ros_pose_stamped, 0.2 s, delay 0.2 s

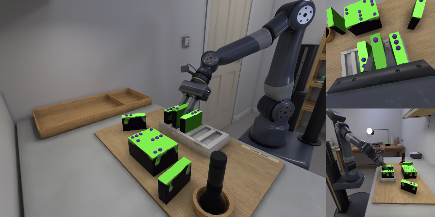R 461 -221 93, 66 -5 -75, -8 -100 0, 25. Base. Camera 906 122 354, -65 -65 -40, -70 71 -2
pose: {position: {x: 0.4606, y: -0.2205, z: 0.0933}, orientation: {x: 0.934, y: -0.035, z: 0.356, w: 0.012}}
gripper: {position: 0.0247}
base: {forward: 0.0000, left: 0.0000, turn_left: 0.000}

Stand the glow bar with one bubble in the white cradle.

pose: {position: {x: 0.4613, y: -0.2212, z: 0.0843}, orientation: {x: 0.934, y: -0.035, z: 0.356, w: 0.013}}
gripper: {position: 0.0188}
base: {forward: -0.0001, left: 0.0000, turn_left: 0.000}
